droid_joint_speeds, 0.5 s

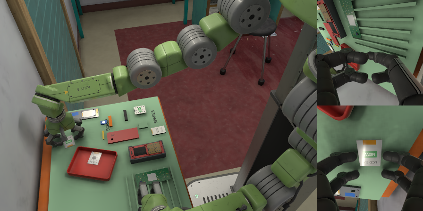R joints -3 49 12 26 141 103 135, 683 -196 836, 3 -12 -99, 96 27 -1, 40, tips 19 -28 130, 18 28 131, -18 28 131, -18 -28 130. L joints 18 -26 48 94 97 -141 -42, 431 141 911, 20 -61 -77, 16 79 -59, 0, tips 0 0 147, 18 -11 108, -18 -11 109, -18 11 109. Torso joints 713. Base. Camera 434 463 1664, -11 -67 -73, -98 18 -2

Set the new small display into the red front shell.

[0.00, 0.00, 0.00, 0.00, 0.00, 0.00, 0.00, 0.76, 0.000, 0.010, 0.000, 0.000, -0.012, 0.000, 0.000, -0.010, 0.000, 0.000, 0.010, 0.000, 0.00, 0.00, 0.00, 0.00, 0.00, 0.00, 0.00, 1.00, 0.000, 0.000, 0.000, 0.000, 0.000, 0.000, 0.000, 0.000, 0.000, 0.000, 0.000, 0.000, 0.000, 0.000, 0.000, 0.000]
